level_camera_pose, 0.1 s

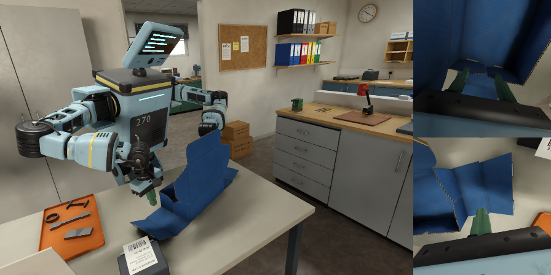R -227 502 674, 7 99 9, -56 11 -82, 0. L -7 520 925, 2 100 -2, -83 2 56, 58. Base. Camera 607, -2 35 94, 100 5 0
R443626418507599509444511418000 L498630481502600498417502556058 B500500500

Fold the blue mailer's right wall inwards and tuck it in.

R432628408511598516445520419000 L498633482501600499417501556059
